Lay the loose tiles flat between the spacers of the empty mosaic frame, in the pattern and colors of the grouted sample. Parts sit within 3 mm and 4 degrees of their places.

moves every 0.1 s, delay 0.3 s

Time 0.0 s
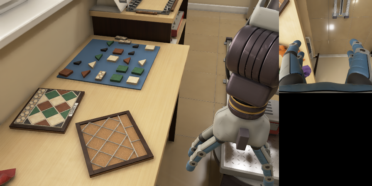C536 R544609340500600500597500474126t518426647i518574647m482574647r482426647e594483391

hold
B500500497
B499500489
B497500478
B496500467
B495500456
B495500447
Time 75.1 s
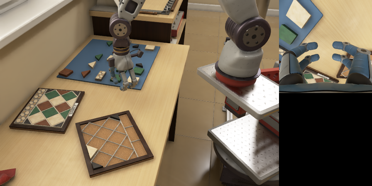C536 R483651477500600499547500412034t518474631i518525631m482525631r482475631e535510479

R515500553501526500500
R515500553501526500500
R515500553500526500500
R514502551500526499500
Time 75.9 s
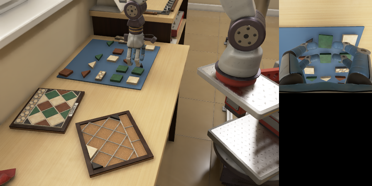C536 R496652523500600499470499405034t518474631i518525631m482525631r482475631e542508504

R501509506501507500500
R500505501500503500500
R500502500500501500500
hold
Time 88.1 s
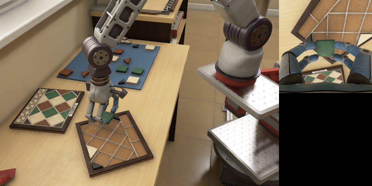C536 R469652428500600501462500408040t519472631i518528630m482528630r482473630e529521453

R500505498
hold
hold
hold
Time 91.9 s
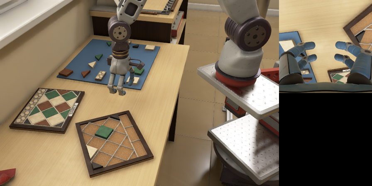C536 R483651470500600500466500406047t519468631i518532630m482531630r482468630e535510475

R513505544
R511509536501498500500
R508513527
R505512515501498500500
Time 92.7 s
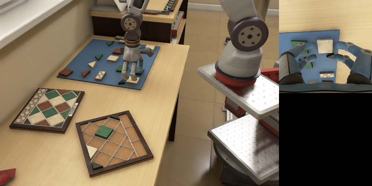C536 R492656500500600500472500404047t519468631i518532630m482531630r482468630e536510493

hold
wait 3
R499502500
R498504501
R498505501500499500500
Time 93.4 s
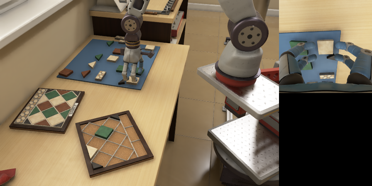C536 R492657500500600500472500404047t519468631i518532630m482531630r482468630e535510493

R498505500
R498507500
R499508500
R500507500
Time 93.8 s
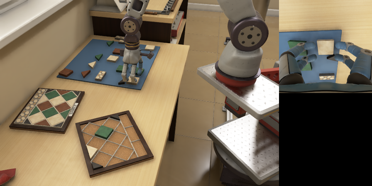C536 R492659501500600500473500404047t519468631i518532630m482531630r482468630e534511494

R500505500
R500503500
hold
hold
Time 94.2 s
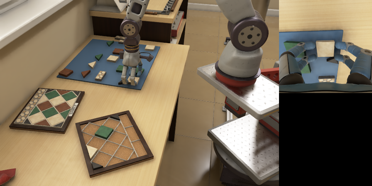C536 R491662500500600500473500404047t519468631i518532630m482531630r482468630e531513494

Rt500501500i500498500m500499500r500501500
Rt500504500i500495500m500495500r500505500
hold
Rt500504500i500495500m500495500r500505500
Rt500502499i500498499m500498499r500501499
Rt500504498i500495498m500495498r500504498
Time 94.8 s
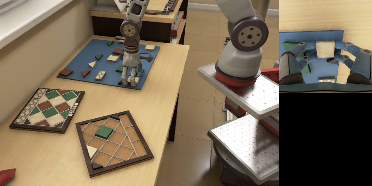C536 R491662501500600500473500404043t519470631i518529631m482529630r482471630e531514494

Ri500494498r500505498
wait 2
R500498500t500504499i500494498m500495499r500505499
R500495500
R500491499
R500487497
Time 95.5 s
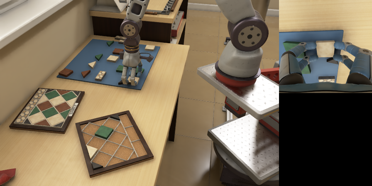C536 R491662501500600500473500404040t519472630i518528630m482528630r482472630e531514494

R498481489500501500500
R496478480
R495483467500502499500
R493489457500502499500
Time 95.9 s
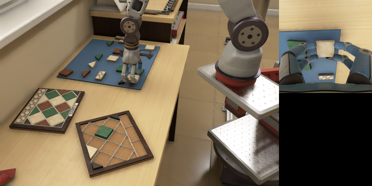C536 R491658499499600500473500404040t519472631i518528630m482528630r482472630e534511493

R491495451500502500500
R492498450500502500500
R492500450
R491500451500501500500
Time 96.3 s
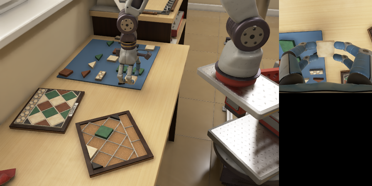C536 R488651484500600500470500405040t519472631i518528630m482528630r482472630e538508485

R491500451499502500500
R492500450499502500500
R492500450500502500500
R491500450500502500500
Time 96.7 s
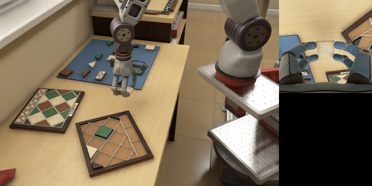C536 R485651465500600501468501405040t519472631i518528630m482528630r482472630e537509473

R491500451499502500500
R492500450
R492500450499502501500
R491500450
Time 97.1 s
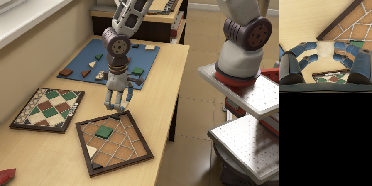C536 R481651440500600501465501406040t519472631i518528630m482528630r482472630e535513461

R491502451500502500500
R492504452
R494508460499502500500
R495511471
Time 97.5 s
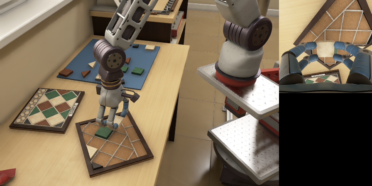C536 R477651419500600500463500407040t519472631i518528630m482528630r482472630e534518450

R497511484499502500500
R499509494
hold
R500501500
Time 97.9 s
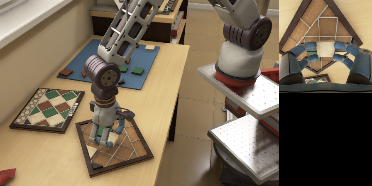C536 R475655403500600500460500408040t519472631i518528630m482528630r482472630e531525440

R500500500
hold
hold
hold
hold
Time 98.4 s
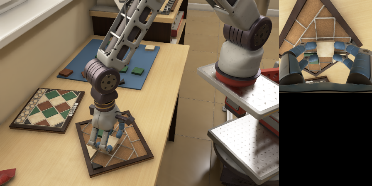C536 R474657403500600500459500409040t519472631i518528630m482528630r482472630e530527439

hold
R500504500
R499508501
R499510501
R500509500
R500507500
R500505500
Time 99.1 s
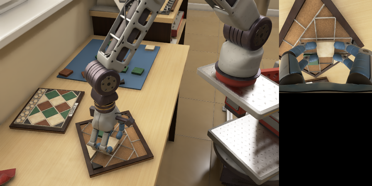C536 R474658403500600500459500409040t519472631i518528630m482528630r482472630e529528439

hold
R500501500
hold
hold
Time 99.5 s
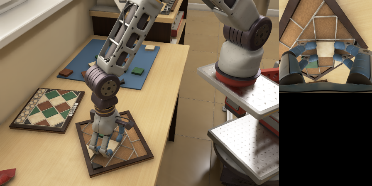C536 R474661403500600500459500409040t519472631i518528630m482528630r482472630e528529438

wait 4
R500501501t500502499i500497499m500497499r500502499
Rt500499500i500499500m500499500r500501500
R500501500501501500500i500501500m500501500r500499500
R500499500
R500494501500500500500t500498500i500502500m500502500r500498500
R500487504i500502500m500502500r500498500
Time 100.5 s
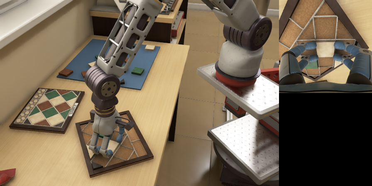C536 R474662403500600500459500409040t519472631i518528630m482528630r482472630e528530438

R501481510500505500500t500498500i500503500m500503500r500497500
R501478519500511500500
R501481531500517500500
R502487542500521500500
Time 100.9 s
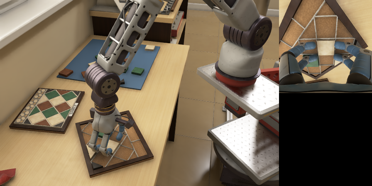C536 R474659404500600500459500409044t519470631i518529630m482529630r482471630e529528439

R502493547500523500500
R502498549501524500500
R502500549501525500500
R503500548500524500500
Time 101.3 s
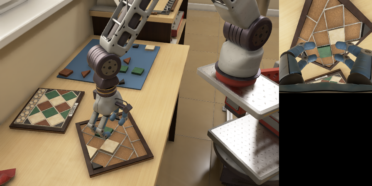C536 R475652416500600500439500421047t519469631i518532630m482531630r482469630e532520447

R502500548500524500500
R502500549501524500500
R502500549501524500500
R502500548500524500500
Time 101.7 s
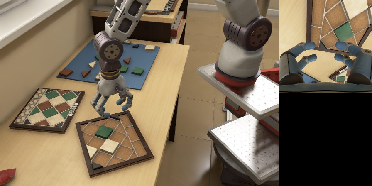C536 R476651438500600500414500448047t519469631i518532630m482531630r482468630e533515459

R502500548500524500500
R502500548501524500500
R502500549501524499500
R502500548501523500500
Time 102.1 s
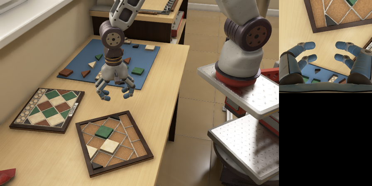C536 R477651456500600500403500478047t519469631i518532630m482531630r482468630e533513470

R502502548501523500500
R502505546500524500500
R502510539500523500500
R502512528501519500500
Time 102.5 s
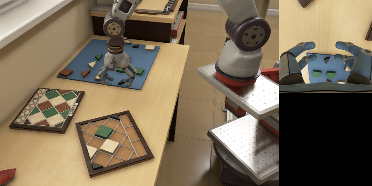C536 R478651480500600500402500518047t519469631i518532630m482531630r482468630e533511481

R501512516501513500500
R500509507501508500500
R500505501
hold
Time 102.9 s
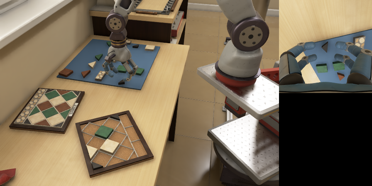C536 R479655497500600500413500549047t519469631i518532630m482531630r482468630e531513491

R500500500500500500500
R500500500
hold
hold
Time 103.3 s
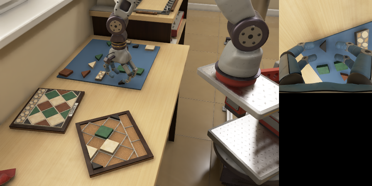C536 R479657498500600500417500555047t519469631i518532630m482531630r482468630e529515491

hold
R501505500t500502500i500497501m500497501r500503501
R501509500t500506500i500493501m500493501r500507501
R501511500t500509500i500490500m500490500r500510500
R500510500t500510500i500489500m500489500r500511500
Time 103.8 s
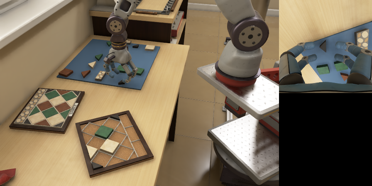C536 R479657498500600500417500555047t519469631i518532630m482531630r482468630e529515492

R500508500t500509500i500489500m500489500r500511500
R500505500t500507500i500495500m500495500r500505500
Rt500500499i500499499m500499499r500501499
Rt500497499i500495498m500495498r500505498
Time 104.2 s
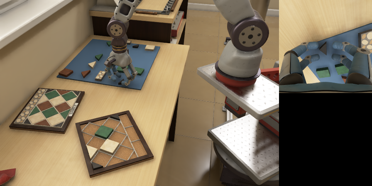C536 R479661498500600500417500555032t519476631i518524631m482524631r482476631e527517492

Rt500497500i500498500m500498500r500502500
Rt500503501
Rt500502500i500499500m500499500r500501500
Ri500499500m500499500r500501500
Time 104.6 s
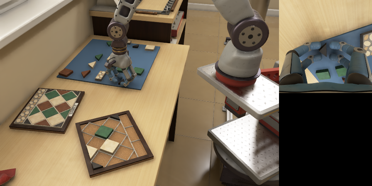C536 R479663498500600500417500555019t519481630i518517630m482516630r482483630e526518492

Rt499504500i500496500m500496500r500504500
Rt500505500i500495500m500495500r500504500
Rt500505500r500504500
Rt500504500i500495500m500495500r500505500
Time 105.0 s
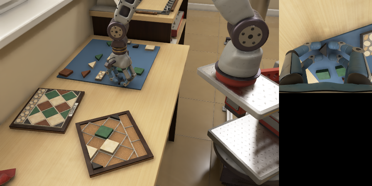C536 R479663498500600500417500555015t519483630i518514630m482514630r482486630e526518492

Rt500504500i500495500m500495500
Rt500504500i500495500m500495500r500505500
Rt500500499i500499499m500499499r500501499
Rt500502498i500496497m500496497r500505497
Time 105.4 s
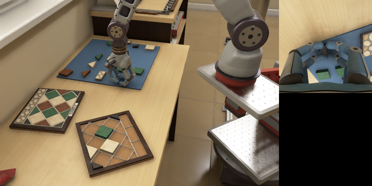C536 R479663498500600500417500555004t519489631i518509630m482509631r482491630e526518492

hold
Ri500497498
hold
hold
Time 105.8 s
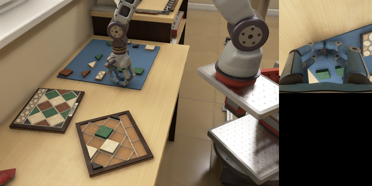C536 R479663498500600500417500555002t519489630i518507630m482508631r482491631e526518492

R500499500
R500497500
R500495500
R500494500
hold
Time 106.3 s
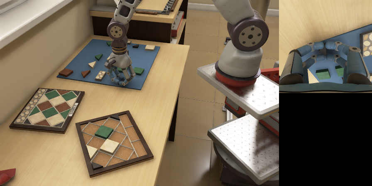C536 R479662498500600500417500555002t519489630i518507630m482508630r482491631e526518492

hold
hold
hold
hold
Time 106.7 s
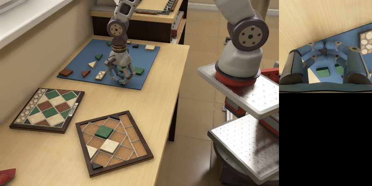C536 R479660498500600500417500555002t519489631i518507630m482508630r482491631e527517492

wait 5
Ri500498499r500505496
hold
hold
R500497500
R500495500
R500492500
R501489498500499500500
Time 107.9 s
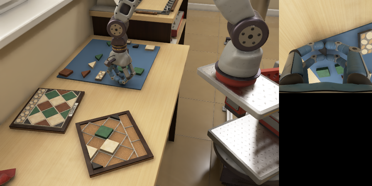C536 R479661498500600500417500555002t519489631i518507630m482508630r482491631e527517492

R501486493
R502485487500499500500
R503486479500499500500
R504490472500499500500
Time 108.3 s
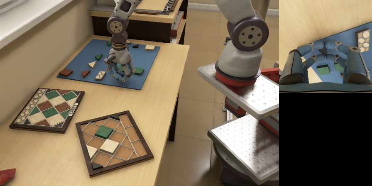C536 R479657498500600500416500555002t519489631i518507630m482508630r482491631e530514491

R504495466500498500500
R505498464
R505499463
R505500463499499500500
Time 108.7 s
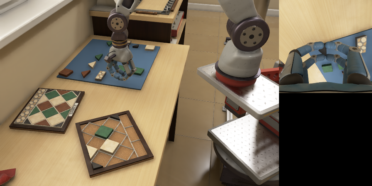C536 R480651489500600500416500554002t519489631i518507630m482508630r482491631e534511486

R505500462499498500500
R505500462t500502498i500498500m500497499r500506496
R505500462500499500500
R505500463500498499500
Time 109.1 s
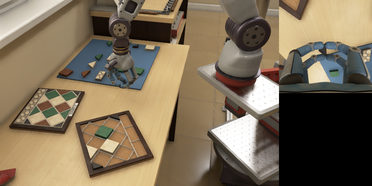C536 R483651473500600500415500552002t519489631i518507630m482508630r482491631e535510478

R505500463
R505500463499499500500
R506500462499498500500
R505500462
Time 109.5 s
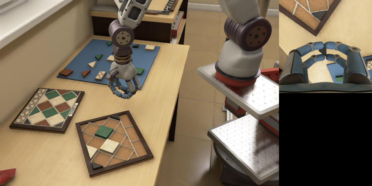C536 R485651457500600500413500550002t519489630i518508630m482508630r482491631e536510469

R505500463500499500500
R505500463500499500500
R505500463500499500500
R505500463499498500500
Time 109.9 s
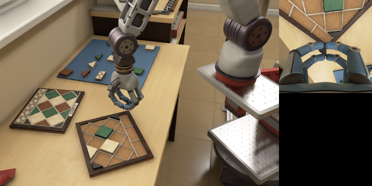C536 R487651440500600500412500548002t519489630i518508630m482508630r482491631e538511460

R505500463
R505500462500499500500
R505501462500499500500
R505501463
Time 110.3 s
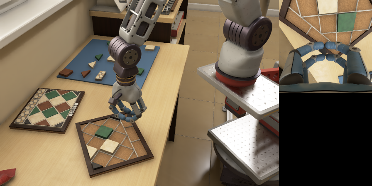C536 R489651424500600500411500546002t519489630i518508630m482508630r482491631e539513451

R505503465500498500500
R505505467
R504508472499499500500
R503510479499499500500
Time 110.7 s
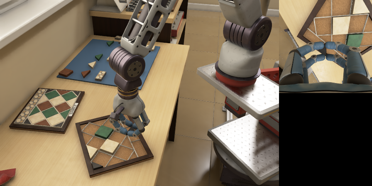C536 R491651410500600500411500545002t519489630i518508630m482508630r482491630e541516443

R501510488500498500500
R501509495
R500505499499499500500
hold
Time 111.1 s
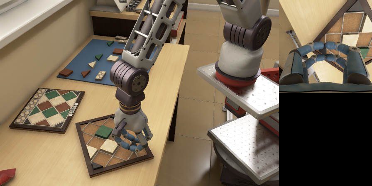C536 R493654396500600500410500543002t519489630i518508630m482508630r482491630e541520435

hold
hold
R500500500
hold
